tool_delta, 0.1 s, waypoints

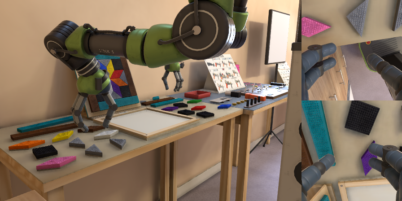R 112 203 1362, 0 100 0, 70 0 -71, 49, tips 0 -33 145, 12 32 147, -12 32 147. L -155 204 691, -3 100 2, 86 1 51, 44, tips 0 31 145, 12 -30 147, -12 -30 147. Base. Camera 303, 0 20 98, 100 0 0

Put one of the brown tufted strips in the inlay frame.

R500498501499500499501t500500500i500499500m500499500 L501500500500500501499t500500501i500500500m500500500 B569476499
